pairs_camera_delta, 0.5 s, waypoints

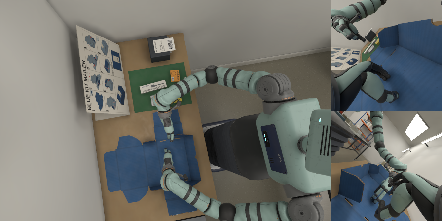R 22 124 1096, 5 58 82, 16 80 -58, 25, tips 13 13 90, 13 66 91, 5 36 63. L 14 254 1172, -2 16 99, 16 98 -15, 37, tips 13 -13 104, 18 -60 105, 4 -64 105. Base. Camera 1209, 2 -16 -99

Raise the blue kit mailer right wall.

R: position x=-12 y=-66 z=+5 rotation rx=-12.0 ry=+2.3 rz=-0.6 grip=-1 thumb thumb_x=+0 thumb_y=+0 thumb_z=+0 index index_x=+0 index_y=+0 index_z=+0 middle middle_x=+0 middle_y=+0 middle_z=+0 | L: position x=+1 y=+3 z=+14 rotation rx=+0.9 ry=+0.3 rz=+0.0 grip=+1 thumb thumb_x=+0 thumb_y=-2 thumb_z=+1 index index_x=+0 index_y=-4 index_z=+0 middle middle_x=+0 middle_y=-1 middle_z=+0 | base forward=+0 left=+1 turn_left=+0.0
